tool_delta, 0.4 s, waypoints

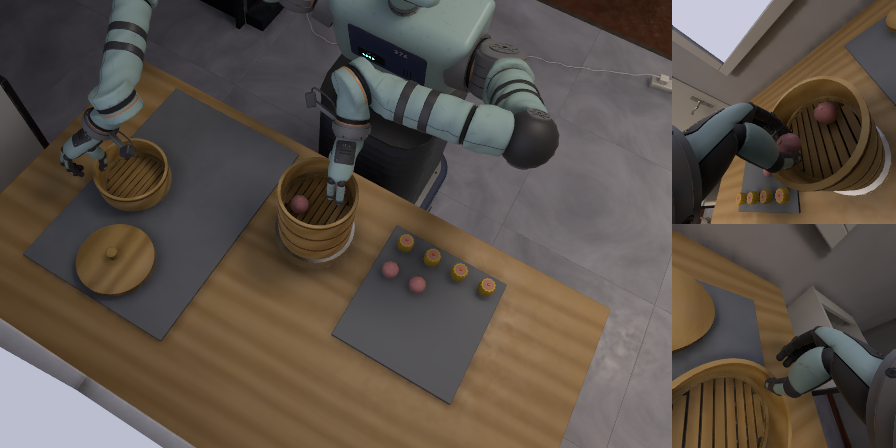R -421 1027 615, 0 100 0, -97 0 -26, 28, tips 13 19 105, 18 60 105, 3 60 105. L 64 932 536, 0 100 0, 11 0 99, 23, tips 13 -23 104, 18 -58 105, 3 -58 105. Base. Camera 1916, 6 89 44, 100 -7 0

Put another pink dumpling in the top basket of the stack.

R500500500500500500501t500500500i500499500m499500501 L499500533500500499485t501491498i500506498m500502499 B500500500
